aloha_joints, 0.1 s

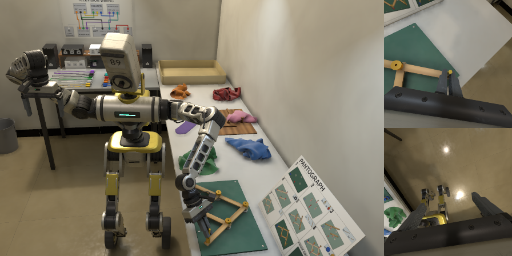R joints 160 48 -119 93 -45 114 -137, 331 -269 421, 0 0 -100, 0 -100 0, 110. L joints -67 147 38 81 -103 57 -80, 602 354 80, 41 43 -81, 72 -69 0, 6. Torso joints 330. Base. Camera 1396 225 999, -86 5 -51, 3 100 5
[-1.162, 2.562, 0.667, 1.408, -1.802, 0.993, -1.396, 0.05, 2.787, 0.840, -2.080, 1.618, -0.783, 1.994, -2.398, 1.00, 0.330, 0.000, 0.000, 0.000]

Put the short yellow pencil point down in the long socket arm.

[-1.162, 2.562, 0.667, 1.407, -1.801, 0.993, -1.397, 0.20, 2.787, 0.840, -2.080, 1.618, -0.783, 1.994, -2.398, 1.00, 0.330, 0.000, 0.000, 0.000]
